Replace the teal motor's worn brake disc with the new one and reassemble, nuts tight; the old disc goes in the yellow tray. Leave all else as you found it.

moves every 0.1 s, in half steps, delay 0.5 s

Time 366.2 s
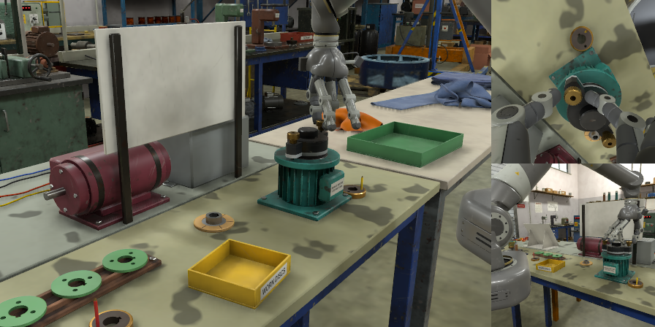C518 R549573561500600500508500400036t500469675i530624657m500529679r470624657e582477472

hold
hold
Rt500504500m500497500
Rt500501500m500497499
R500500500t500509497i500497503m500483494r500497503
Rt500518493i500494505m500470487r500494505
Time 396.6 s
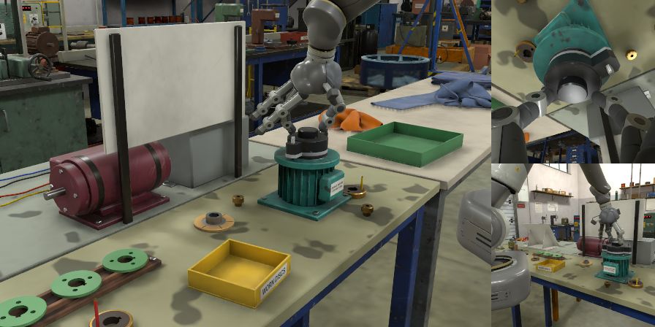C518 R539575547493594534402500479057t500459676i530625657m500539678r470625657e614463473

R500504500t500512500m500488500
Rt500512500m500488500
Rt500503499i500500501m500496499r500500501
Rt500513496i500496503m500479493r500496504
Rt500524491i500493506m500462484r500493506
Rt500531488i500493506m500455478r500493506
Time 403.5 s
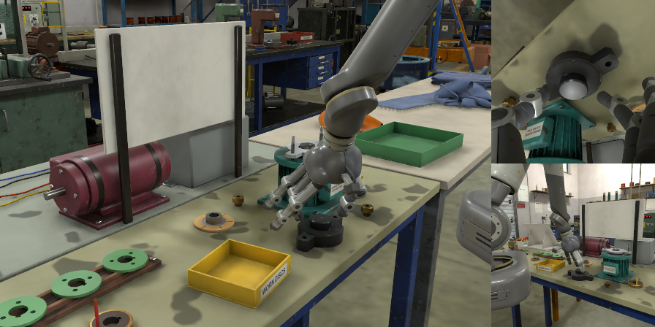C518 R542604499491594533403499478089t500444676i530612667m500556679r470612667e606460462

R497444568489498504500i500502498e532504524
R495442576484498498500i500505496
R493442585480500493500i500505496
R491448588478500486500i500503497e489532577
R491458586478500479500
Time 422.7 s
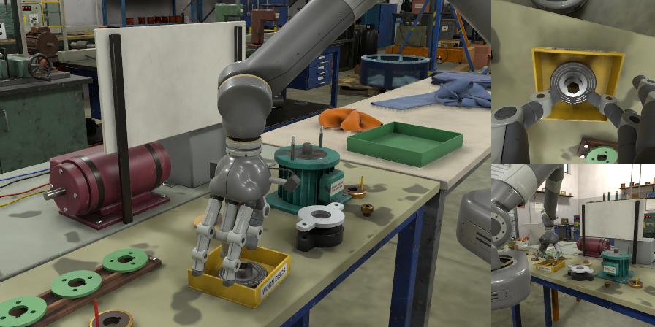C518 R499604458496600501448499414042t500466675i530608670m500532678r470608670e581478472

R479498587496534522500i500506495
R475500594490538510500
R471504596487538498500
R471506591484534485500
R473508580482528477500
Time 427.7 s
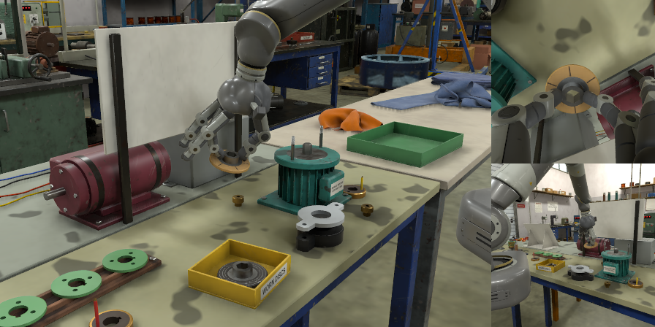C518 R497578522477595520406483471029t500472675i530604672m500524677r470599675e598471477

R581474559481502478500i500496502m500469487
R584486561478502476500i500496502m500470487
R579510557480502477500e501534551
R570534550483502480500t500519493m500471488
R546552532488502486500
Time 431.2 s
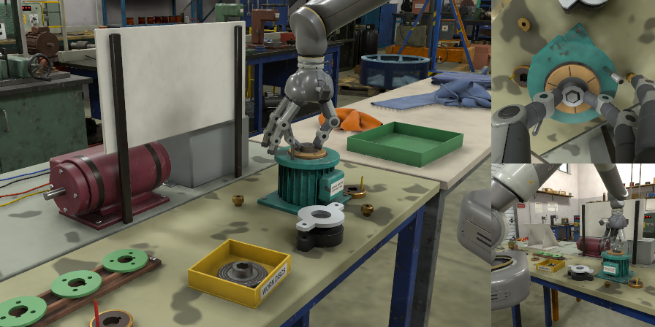C518 R539584548500600500402500479029t500472675i530595676m500525677r470595676e610477492

Rt500511497m500483495
R501500498500498500500t500501500m500498500
Rt500499500m500501500
R500498500t500497500m500502500
R500482500t500497500m500503500
R500462500t500493500i500507497m500508500r500507497
R501438496502500501500t500484500i500517491m500517500r500518490
R503428490505500504500t500477500i500517490m500523500r500520488
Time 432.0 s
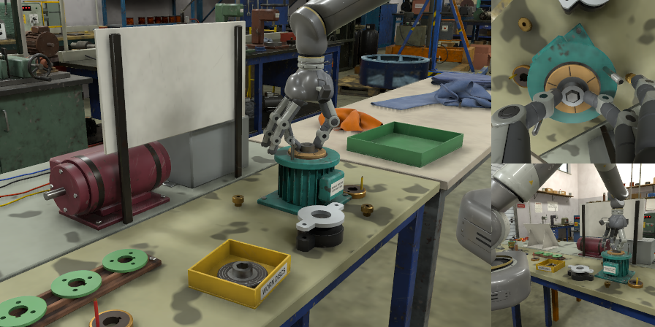C518 R539584548500600500402500478032t500471675i530595676m500526678r470595676e611477492

R504446468510500510500t500472500i500515490m500527500r500518488
R506474442517500518500t500475500i500512491m500524500r500514490
R509500429523500522500t500484500i500512490r500510492
R509520424525502524500t500491500i500509492r500506495
R508540416520502520500i500506495r500502498
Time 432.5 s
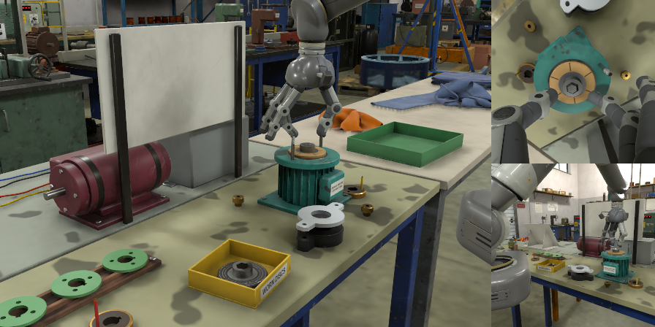C518 R539571546497600503402498478068t500454676i530610669m500545678r470612667e613472486

R509552409512500514500
R506558409502500504500r500505496
R505562414494500495500
R501560428484500485500r500503497
R500556440475500476500
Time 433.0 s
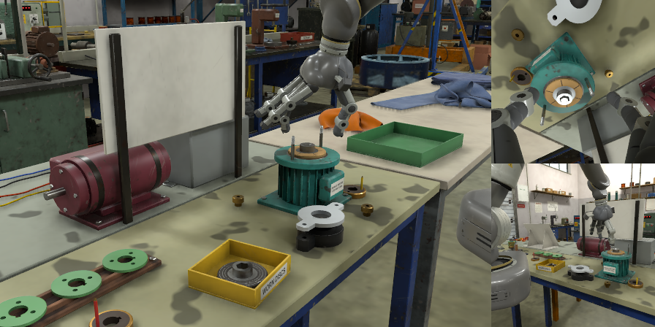C518 R541574528480596521404485478107t500434676i530623658m500564678r470621660e622457463

R499554452474500475500
R499552459477500478500
R500546467484500485500
R500538480492500491500
R500520490
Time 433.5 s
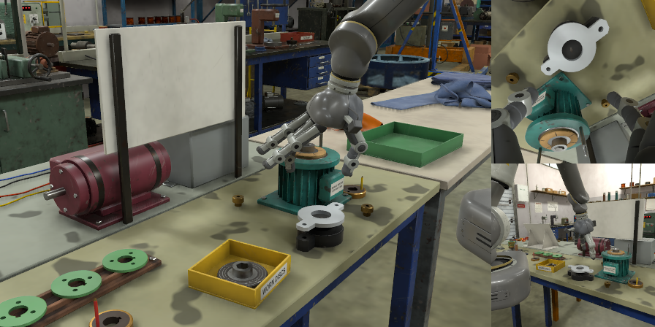C518 R542591505490599511402492479108t500433676i530625657m500565678r470625657e617458463

hold
hold
R502500501
hold
R502508501
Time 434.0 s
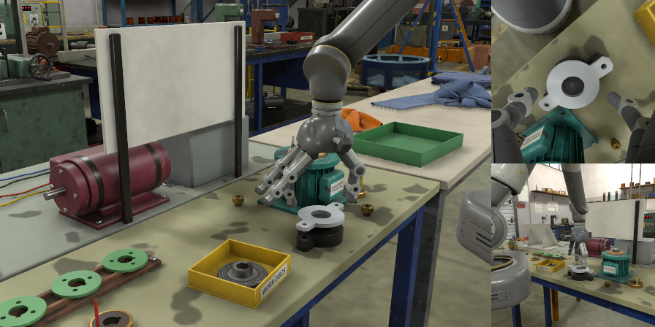C518 R542601498500600500402500480108t500433676i530625657m500565678r470625657e609465473

R502516501
R502526501
R500530500
R500526500499498502500
R500518500
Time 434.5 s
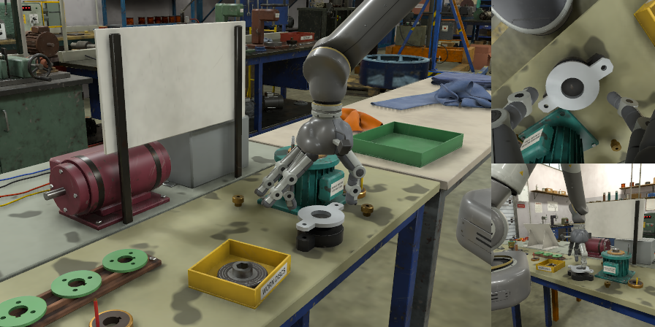C518 R542602499500600500402500480108t500433676i530625657m500565678r470625657e609465474

R502510501500500500500
hold
R500500500
hold
Rt500504500m500497500
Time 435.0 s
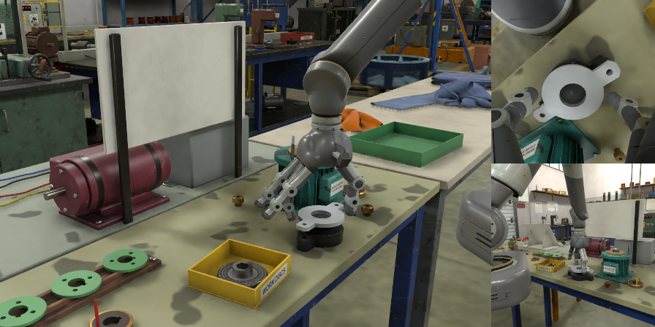C518 R542608499500600500402500479108t500433676i530625657m500565678r470625657e607468477

Rt500511500m500489500
Rt500508500i500498502m500488500r500497502
Rt500501500i500500499m500499500r500500501
Rt500498500i500499500m500495500
Rt500512500i500497502m500475498r500497503
Rt500526498i500494505m500456492r500493505
Rt500533496i500493506m500450488r500492506
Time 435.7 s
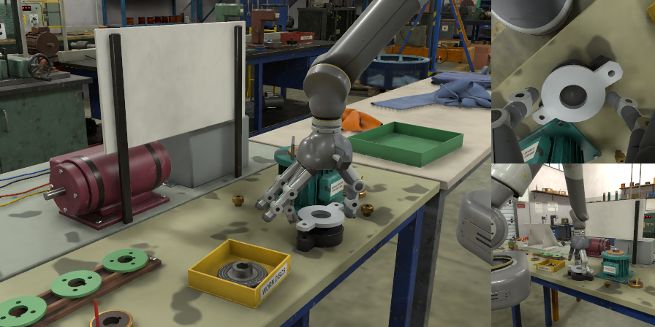C518 R542609499500600500402500479095t500440676i530625657m500558678r470624657e607468478

Rt500532496i500492506m500454489r500492506
Rt500533496i500492506r500492505
R500496500t500528497i500492505m500460491r500492505
R500482500t500525498i500492505m500464493r500492505
R500462503503500502500t500522499i500492505m500468495r500493504
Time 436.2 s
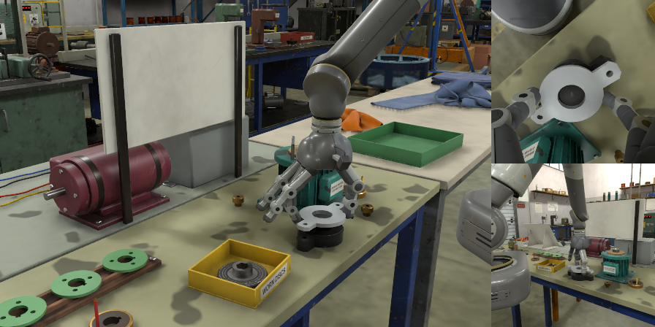C518 R542609499500600500402500479091t500439676i530620660m500553678r470619661e606468478

R500436510510500510500t500520499i500492505m500470496r500494504
R501414518518500516500i500492504m500471496r500494504
R504412531522500521500t500519499i500492504m500472496r500495503
R502418544523500522500t500521499i500493504m500470495r500494504
R500422563520498517500m500469495r500493504
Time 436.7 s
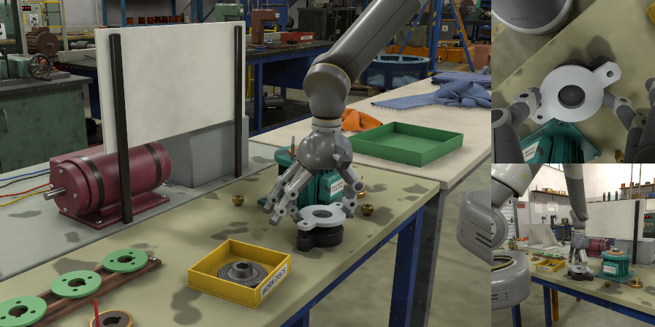C518 R542607499500600500402500479091t500440676i530608668m500554678r470608669e608466475

R496424575512498511500
R495430586502500504500
R494438591495500496500
R493450592488500486500e494532581
R491460591481500478500t500530497m500457490e479548604
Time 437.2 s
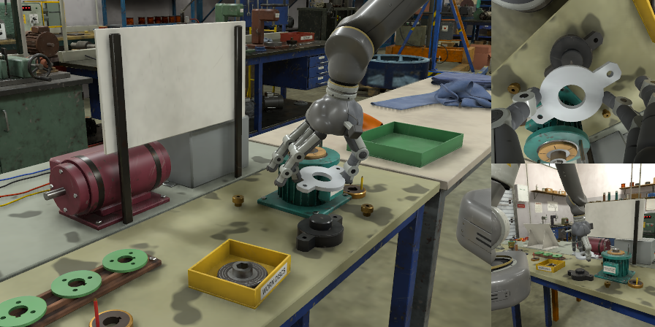C518 R542586508483597518403487478091t500440676i530598675m500554678r470600674e620455456

R491476591477500478500t500536495m500449486e461560608
R492492584478500479500i500499500m500448486
R493510560486500485500
R496522532495500494500r500499500
R500514510
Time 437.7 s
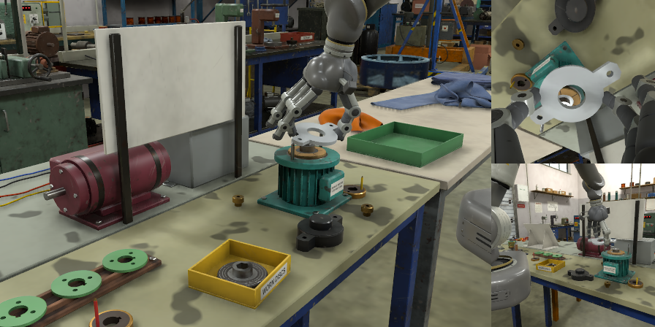C518 R540568534489599512403492477091t500440676i530596676m500554678r470595676e621461471

hold
hold
hold
R500496500
R497498500500498500500
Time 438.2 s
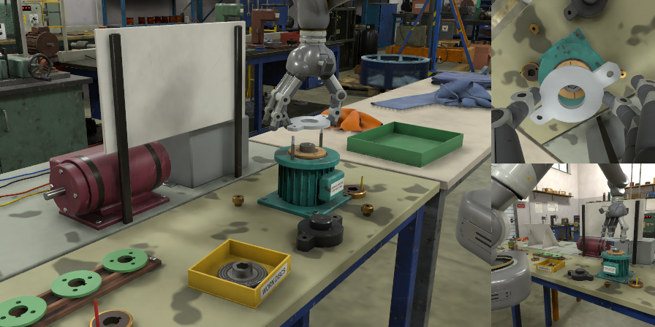C518 R540572548500600499403500477090t500440676i530595676m500553678r470594676e613474488

R496502499500496500500
R496504499
R498506499
R501506498
R501508498
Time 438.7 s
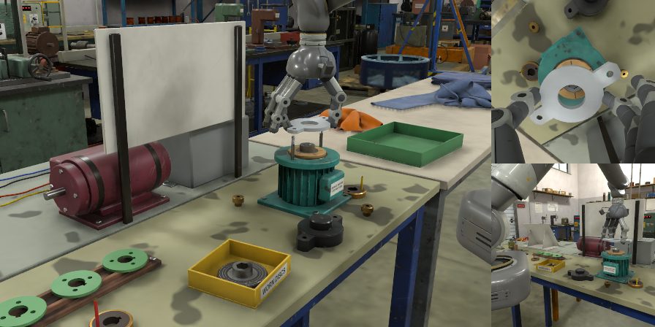C518 R539571548500600500403500477090t500440676i530595676m500553678r470594676e612474488

R501508498
R501508498
R500506500
R500506500
R501506498
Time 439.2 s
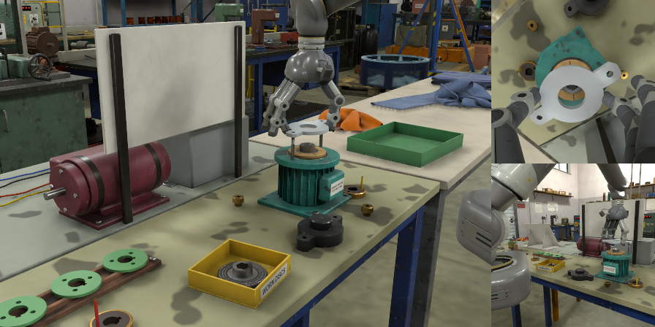C518 R539574548500600500403500476090t500440676i530595676m500553678r470594676e612475489

R501508498
R500506500
R500506500
R501506498
R501506498
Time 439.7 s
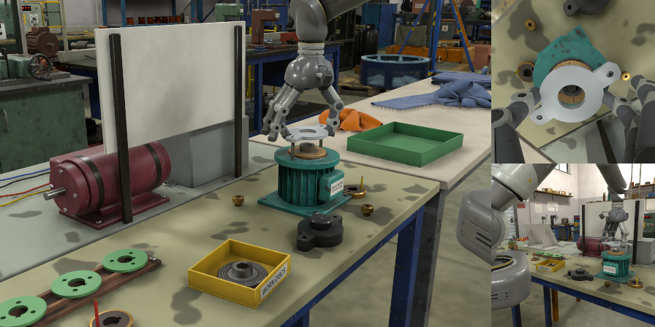C518 R539577548500600500403500476090t500440676i530595676m500553678r470594676e612475490

R500506500
R500506500
R502508501
R503508500
R501506498
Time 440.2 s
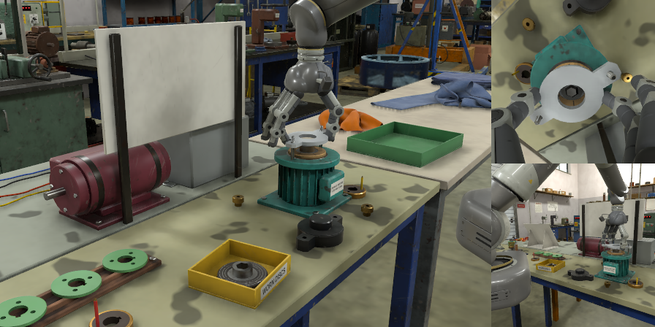C518 R539581548500600500403500476090t500440676i530595676m500553678r470594676e611476491

R501506498
R500506500
R500508500
R500506500
R501506498
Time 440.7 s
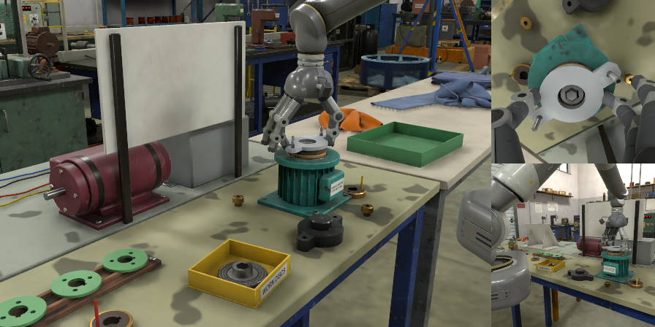C518 R539583548500600500403500476090t500440676i530595676m500553678r470594676e611477492

R501506498
R500496500
hold
hold
R501496498
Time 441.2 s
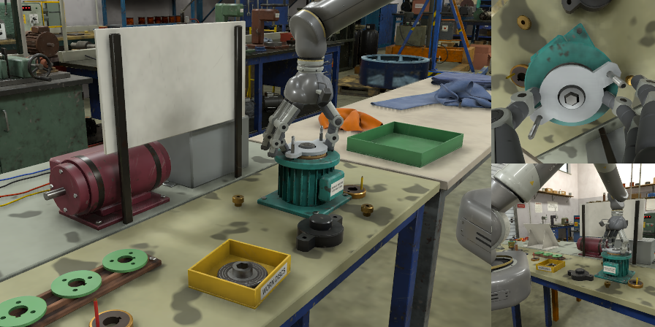C518 R539586548500600500403500476090t500440676i530595676m500554678r470594676e611478492

hold
hold
R500500500500498500500t500524498m500465494
Rt500506500m500491500
Rt500499500m500501500
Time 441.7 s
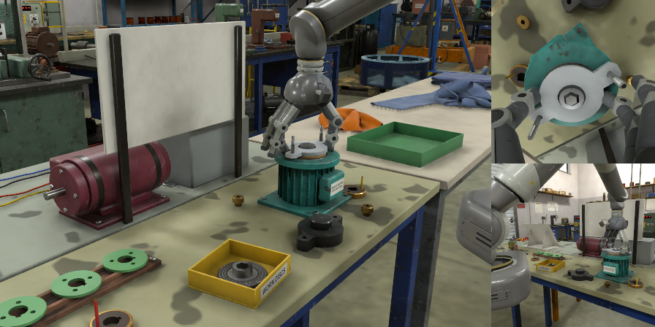C518 R539586548500600500403500476090t500440676i530595676m500553678r470594676e611478492

Rt500498500m500502500
Rt500497500m500503500
R501498498
R501488498
R500480500i500502499m500501500r500502499
R500476500t500497500i500515492m500507500r500515492
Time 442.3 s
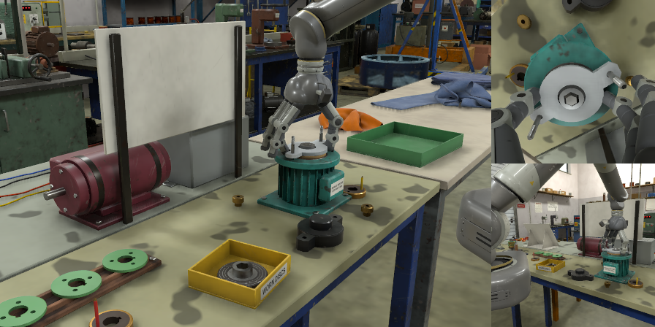C518 R539586548500600500403500475094t500438676i530595676m500555678r470594676e611478493

R500478500i500520489r500517491
R502486501t500499500r500517490
Ri500515490r500515489
R500500500i500512491r500513490
Rt500500499r500510492
